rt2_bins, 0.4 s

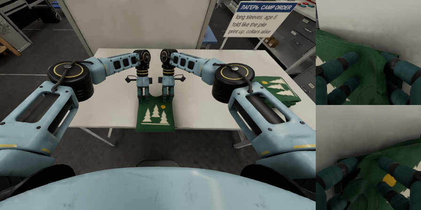R 481 -54 38, -52 0 -85, -85 -4 52, 23, tips 19 -20 131, 19 19 131, -19 19 131, -19 -19 131. L 476 79 37, -52 0 -85, 85 3 -52, 23, tips 18 20 131, 19 -20 131, -19 -20 131, -19 20 131. Base. Head 0 57. Camera 125 0 529, 54 0 -84, 0 -100 0

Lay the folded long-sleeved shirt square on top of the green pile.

0 141 128 130 128 115 128 187 128 127 128 128 130 128 128 130 128 128 127 128 141 129 130 128 115 128 187 128 130 128 128 126 128 128 126 128 128 129 128 128 128 128 128 128
